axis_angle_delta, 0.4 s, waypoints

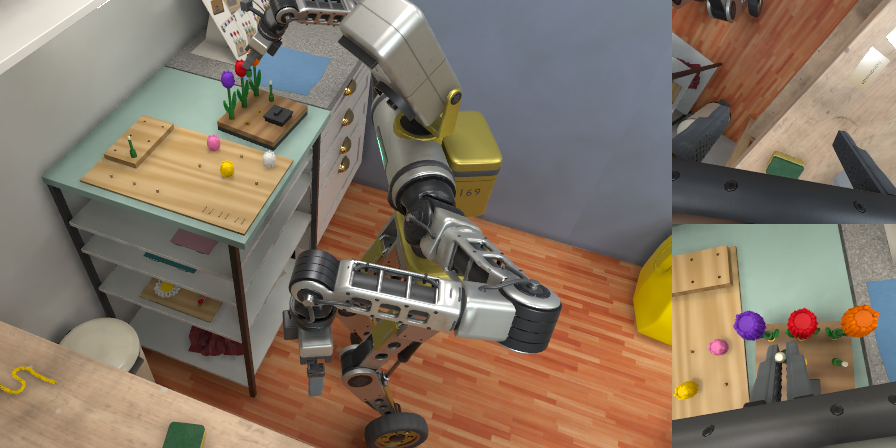R 388 -489 202, 47 -20 -86, -39 -92 0, 7. L 291 431 234, 0 0 -100, 0 100 0, 110. Base. Camera 342 888 1056, -11 -67 -74, -99 11 5

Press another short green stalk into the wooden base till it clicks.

right position: -1.9 -0.7 -8.7; rotation: -0.09 -0.24 -0.97 0.6; gripper: 0.0
left position: 0.0 0.0 0.0
base: 0.0 0.0 0.0
